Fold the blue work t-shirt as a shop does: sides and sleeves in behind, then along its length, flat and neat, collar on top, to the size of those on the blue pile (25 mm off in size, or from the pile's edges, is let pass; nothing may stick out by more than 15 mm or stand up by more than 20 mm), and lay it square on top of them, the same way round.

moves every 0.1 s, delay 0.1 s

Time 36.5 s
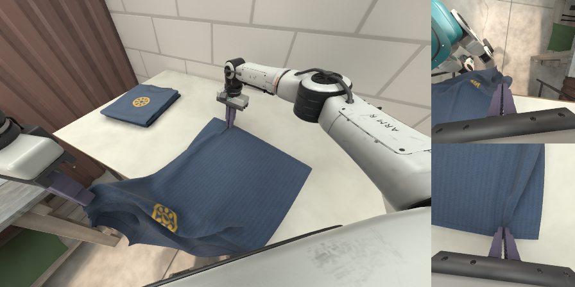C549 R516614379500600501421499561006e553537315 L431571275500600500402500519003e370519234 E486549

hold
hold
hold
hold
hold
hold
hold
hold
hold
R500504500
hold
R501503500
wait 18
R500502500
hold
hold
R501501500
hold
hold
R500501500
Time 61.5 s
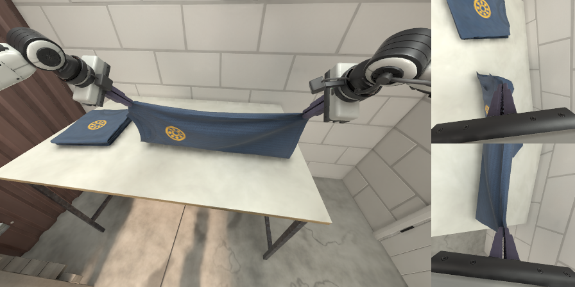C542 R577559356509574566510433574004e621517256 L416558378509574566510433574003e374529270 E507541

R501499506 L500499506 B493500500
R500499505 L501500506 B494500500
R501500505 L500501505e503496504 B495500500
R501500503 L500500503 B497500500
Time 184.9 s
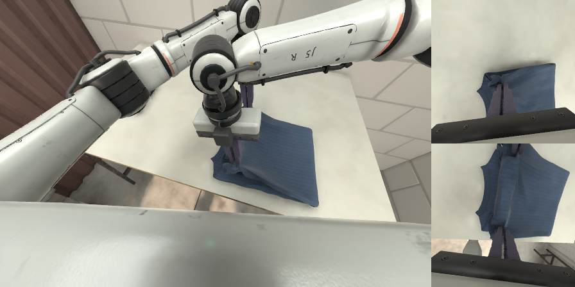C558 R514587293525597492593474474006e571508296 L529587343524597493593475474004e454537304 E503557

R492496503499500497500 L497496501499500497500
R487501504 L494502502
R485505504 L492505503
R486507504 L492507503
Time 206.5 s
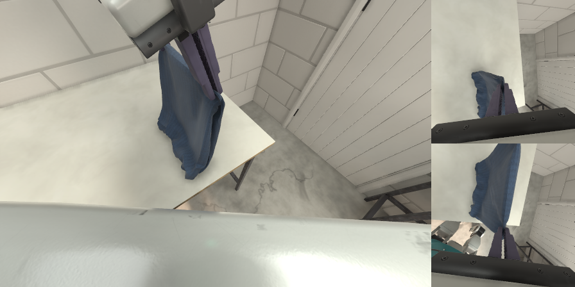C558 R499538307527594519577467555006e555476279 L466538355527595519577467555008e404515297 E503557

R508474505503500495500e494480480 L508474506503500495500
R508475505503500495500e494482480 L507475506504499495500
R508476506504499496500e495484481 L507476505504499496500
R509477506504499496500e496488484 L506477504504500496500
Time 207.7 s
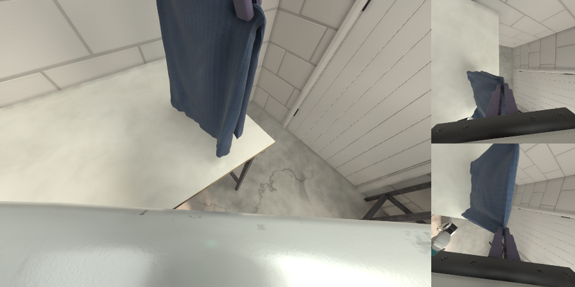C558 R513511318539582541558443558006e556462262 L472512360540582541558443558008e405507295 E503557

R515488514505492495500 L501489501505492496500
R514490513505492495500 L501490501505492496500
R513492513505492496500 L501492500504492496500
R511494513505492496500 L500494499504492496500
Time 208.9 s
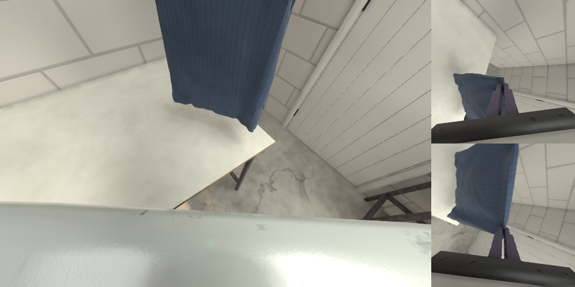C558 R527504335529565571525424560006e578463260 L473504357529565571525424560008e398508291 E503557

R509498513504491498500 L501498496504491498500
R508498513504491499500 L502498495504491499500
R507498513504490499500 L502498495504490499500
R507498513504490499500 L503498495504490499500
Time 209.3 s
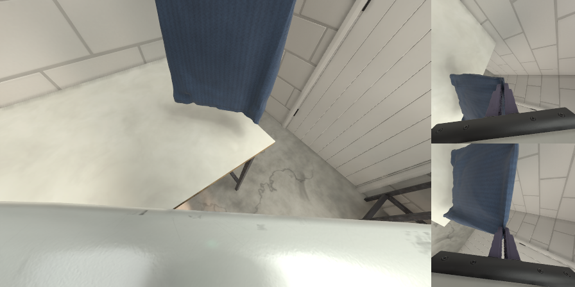C558 R531503341519560578515420558006e587466260 L474503355520559578514419557008e400506292 E503557

R506498513504491499500 L503498494503491499500
R506498513504491499500 L502498494503491499500
R505498513504491499500 L502499494504490500500
R504499511504492499500 L503500495503492500500
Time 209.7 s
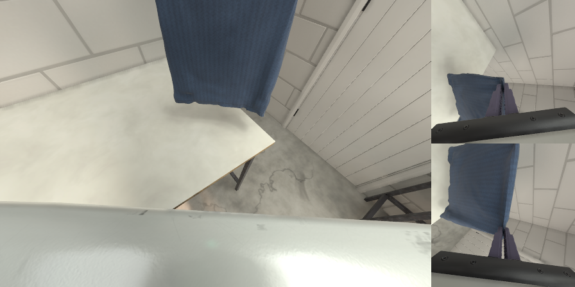C558 R534502347509555583506416555006e596471259 L475502353509555583506416554007e404503293 E503557

R503500508503494500500 L502499496502495500500
R501500504501497500500 L500500498501497500500
hold
hold
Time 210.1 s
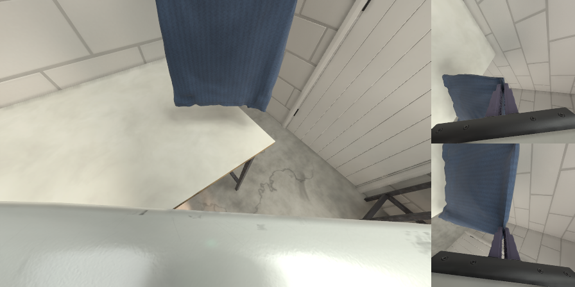C558 R534502349504553585503415553006e599473259 L475502352504553585503415553007e406502294 E503557

R500499499
hold
hold
hold
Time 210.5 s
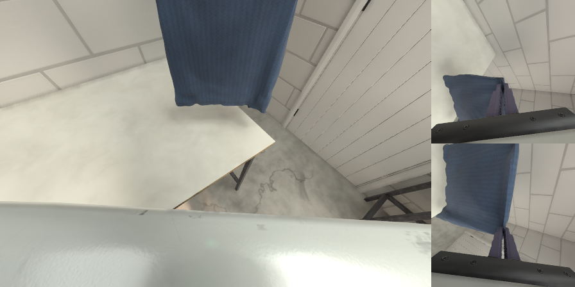C558 R534502349505553585503415553006e599473259 L475502352504553585503415553007e406502294 E503557

hold
hold
hold
hold
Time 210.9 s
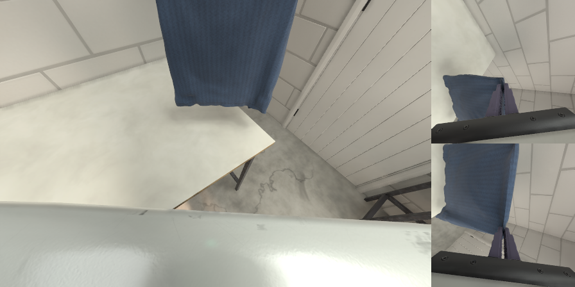C558 R534502349505553585503415553006e599473259 L475502352504553585503415553007e406502294 E503557

hold
hold
hold
hold
hold
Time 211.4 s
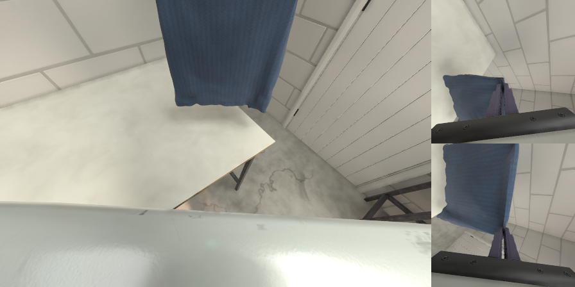C558 R534502349505553585503415553006e599473259 L475502352504553585503415553007e406502294 E503557

hold
E502499
E516495
E543489
E575480
E606472
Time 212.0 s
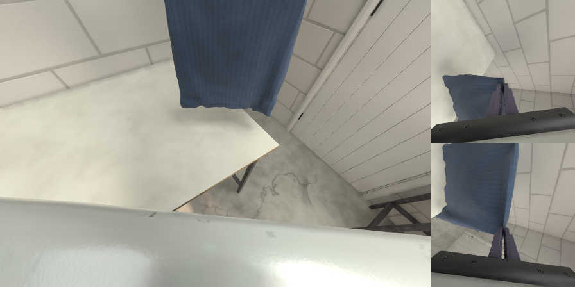C556 R546503344513553584508415552006e601473248 L488503353513553584508415552007e413503302 E509556

E631466
E647462
E653460
E648461
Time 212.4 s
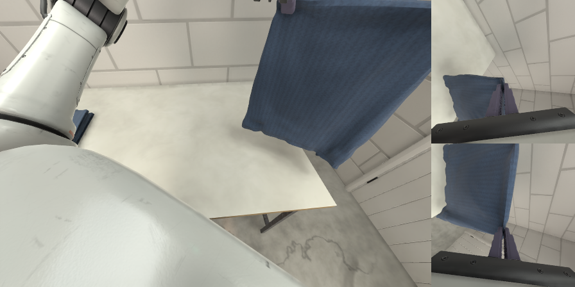C548 R600506298556553564535415540006e596477188 L556506337556553564535415540007e465506334 E541547

E633465
E609471
E578479
hold
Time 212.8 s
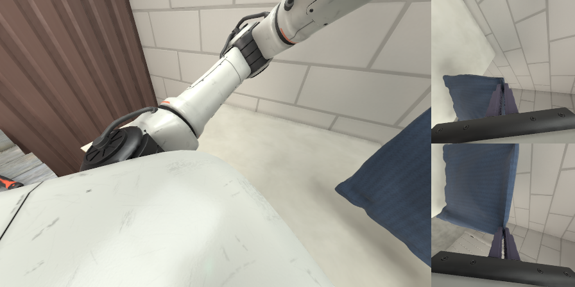C539 R623510231581553524551415515006e560480140 L606510288581553524551415515007e528510334 E573539

hold
hold
hold
hold
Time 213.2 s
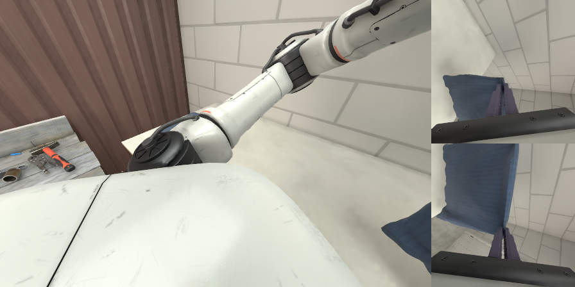C537 R623510218583553515552415510006e551481134 L612511276583553516552415510007e539510329 E580537

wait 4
E495501
E476503
E446507
E413511
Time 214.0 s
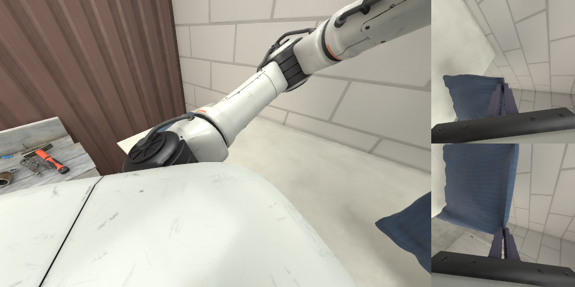C538 R623510229582553523551415514006e559481139 L607510286582553523551415514007e530510333 E574538

E384514
E363516
E352518
E352518
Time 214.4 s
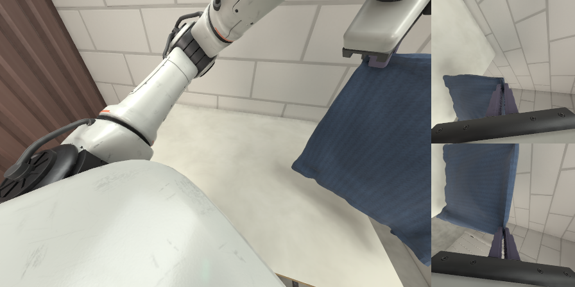C542 R602508294558553562536415539006e595479184 L559509334558553562536415539007e469508334 E543542

E364516
E386513
E417510
E452506
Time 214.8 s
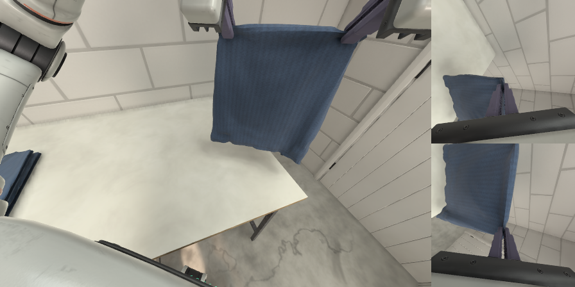C545 R553507337518553583512415552006e602478239 L496507350518553583511415552007e418507304 E512545

hold
hold
hold
hold
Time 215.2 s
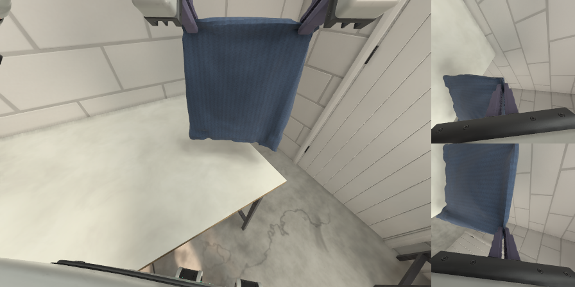C546 R545507341512553584508415552006e601477247 L486507350512553584507415553007e412507298 E508546

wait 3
B500500501
B500500504
B500500509
B500500514
B500500520
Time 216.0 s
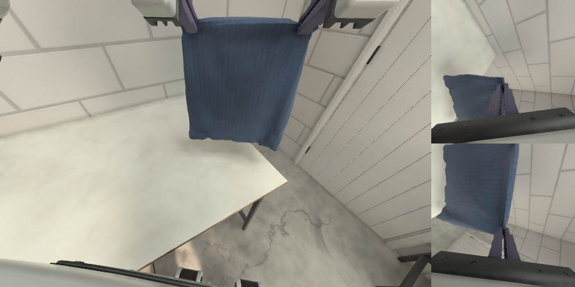C546 R545507341512553584508415552006e601477247 L486507350512553584507415553007e411507297 E508546

B500500525
R499500500 L498499500 B500500530
B500500534
B500500539
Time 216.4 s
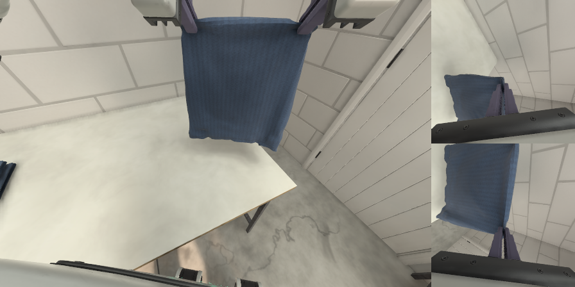C546 R544507341512553584508415552006e600477248 L486507350512553584507415553007e410507297 E508546

B500500544
B500500549
B500500553
R499499500 B500500557
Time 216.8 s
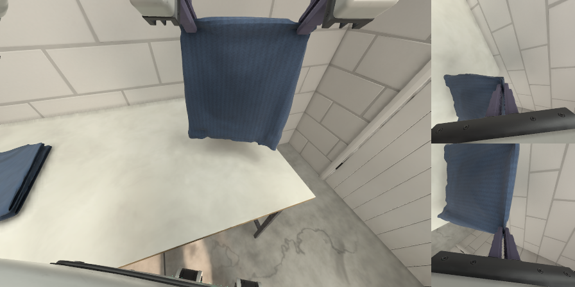C546 R544507341512553584508415553006e600477249 L486507350512553584507415553007e410507296 E508546

L499500500 B500500561
B500500564
R500500500 B500500568
R500500500 B500500571
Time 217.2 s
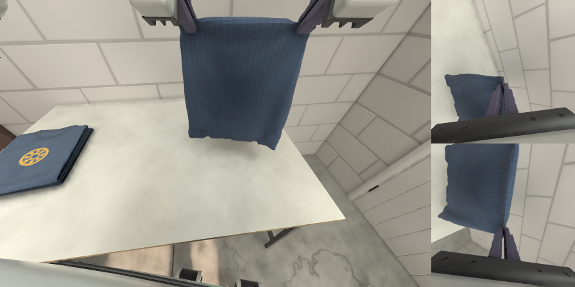C546 R544507341512553584508415553006e600477250 L486507350512553584507415552007e409507295 E508546

B500500574
B500500576
B500500578
B500500580
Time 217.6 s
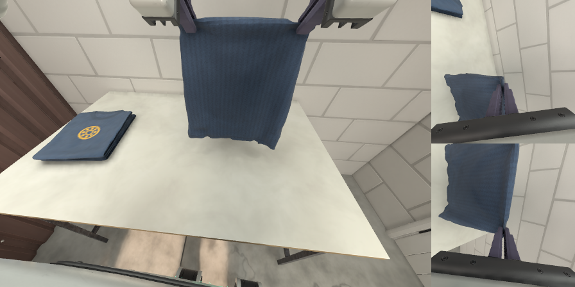C546 R544507342512553584508415553006e599477250 L486507350512553584507415552007e409507295 E508546

L499500499 B500500582
L499500499500499500500 B500500584
B500500584
R500499500500499500500 B500500585
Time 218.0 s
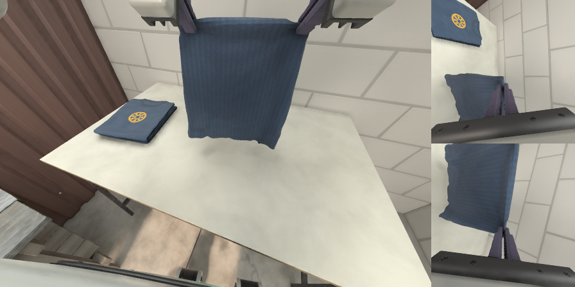C546 R544507342512553584508415553006e599477250 L485507350511553584507415553007e409507295 E508546

B500500585
B500500585
B500500585
R500500499 B500500585
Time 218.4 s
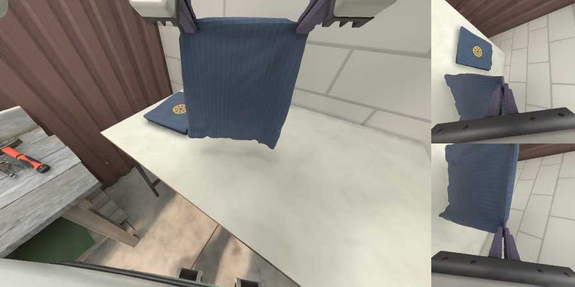C546 R544507342511553584507415553006e600477250 L485507350511553584507415553007e409507295 E508546

B500500583
B500500582
B500500580
B500500578
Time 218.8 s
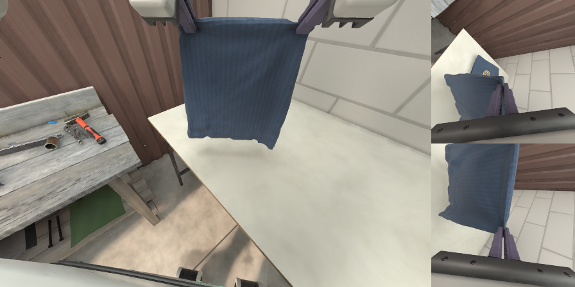C546 R544507342512553584507415553006e600477250 L485507350511553584507415553007e409507295 E508546

B500500576
B500500574
B500500571
B500500568
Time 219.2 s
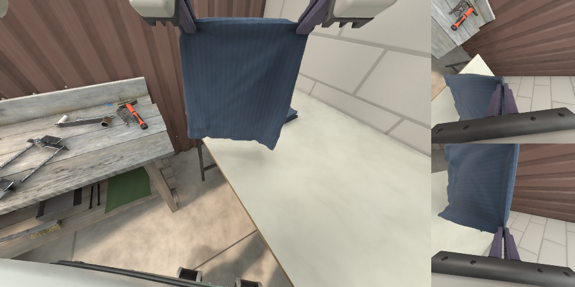C546 R544507342512553584507415553006e600477250 L485507350511553584507415553007e409507296 E508546

B500500564
B500500560
B500500557
L501499500 B500500553
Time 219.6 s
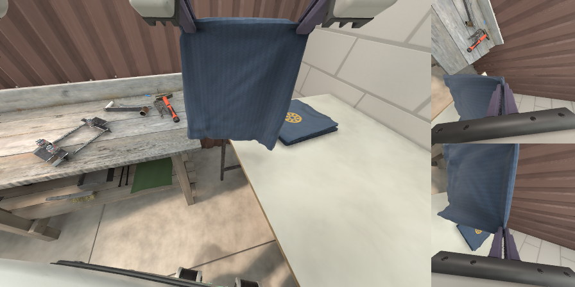C546 R544507342511553584507415553006e600477249 L485507350511553584507415553007e410507296 E508546

B500500548
B500500544
L500500500 B500500539
R501500499 B500500535
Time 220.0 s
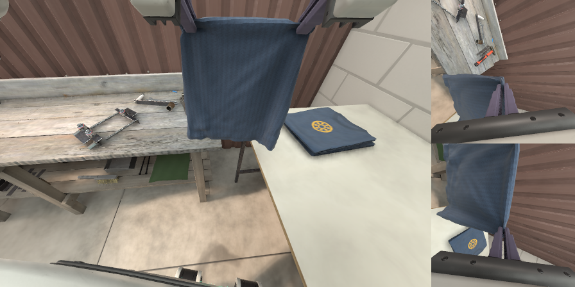C546 R544507342511553584507415553006e601477248 L486507350511553584507415553007e411507297 E508546

B500500530
R501499500 L501500500 B500500525
B500500519
B500500514
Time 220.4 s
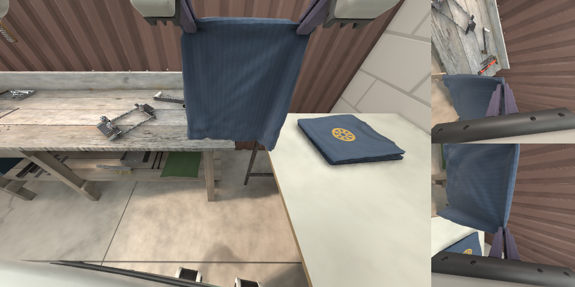C546 R544507341511553584507415553006e601477247 L486507350511553584507415552007e412507298 E508546

R501500499 B500500509
hold
B505500500
R501500500500501500500 B514500499
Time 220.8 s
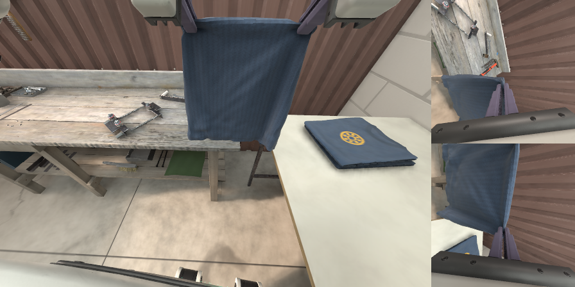C546 R545507341511553584507415553006e602478247 L486507350511553584507415553007e412507299 E508546

B525500500
B535500500
B544500500
B552500500
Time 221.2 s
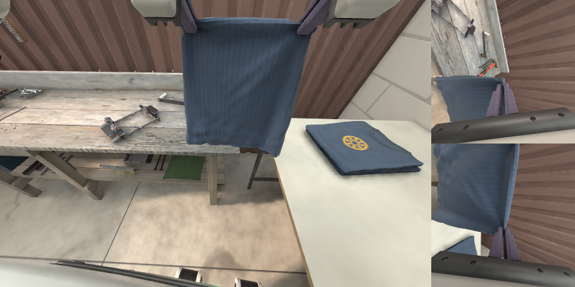C546 R545507341512553584508415553006e602477250 L486507350511553584507415552007e413507301 E508546

B558500500
B562500500
B565500500
B566500500
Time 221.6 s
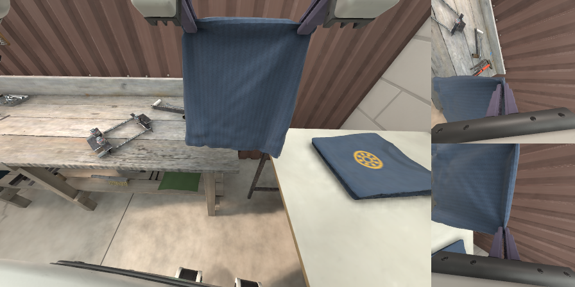C546 R545507341512553584508415553006e602477251 L486507350511553584507415553007e413506302 E508546

B566500499
L500500500 B563500499
B559500500
B553500500
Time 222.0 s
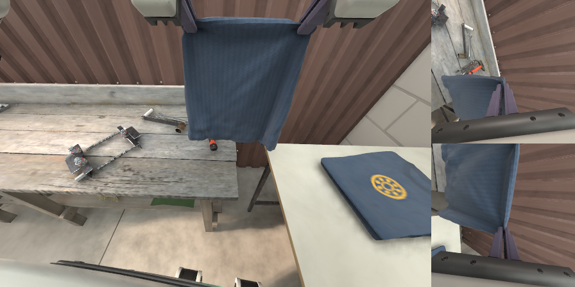C546 R545507341512553584508415553006e602477250 L486507350511553584507415553007e413506301 E508546

B546500500
B538500500
B529500500
B518500500
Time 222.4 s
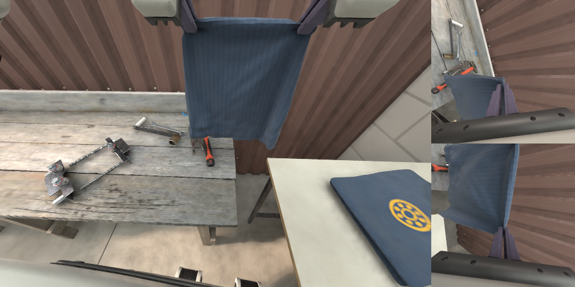C546 R545507341512553584508416553006e601477248 L486507350511553584507415553007e412506299 E508546

B507500500
B501500496
B499500489
B500500480
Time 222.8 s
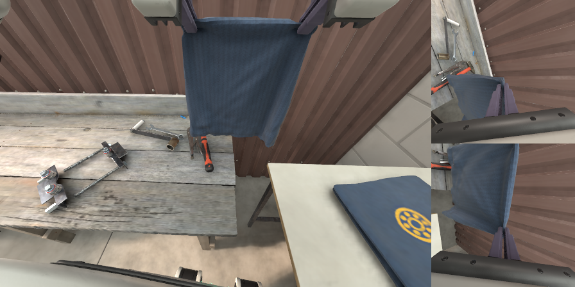C546 R545507341512553584508415553006e602477246 L486507350511553584507415552007e413507299 E508546

L501500500 B500500471
L501500500500501500500 B500500463
R501499499 B500500456
B501500449
